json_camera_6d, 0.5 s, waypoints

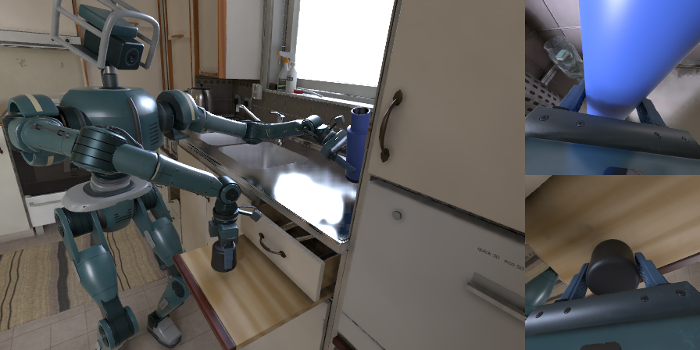R -109 231 817, -7 92 38, 33 38 -87, 73. L 321 -41 942, 70 65 -30, -70 55 -46, 73. Camera 1289, 6 -93 -36
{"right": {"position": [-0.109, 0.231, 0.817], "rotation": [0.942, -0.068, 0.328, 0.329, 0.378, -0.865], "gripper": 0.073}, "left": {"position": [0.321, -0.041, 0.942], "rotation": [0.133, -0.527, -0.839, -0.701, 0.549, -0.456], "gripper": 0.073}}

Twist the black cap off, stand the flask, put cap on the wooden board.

{"right": {"position": [-0.111, 0.253, 0.825], "rotation": [0.942, -0.073, 0.327, 0.330, 0.377, -0.866], "gripper": 0.063}, "left": {"position": [0.343, -0.049, 0.973], "rotation": [0.339, -0.692, -0.637, -0.550, 0.403, -0.731], "gripper": 0.063}}
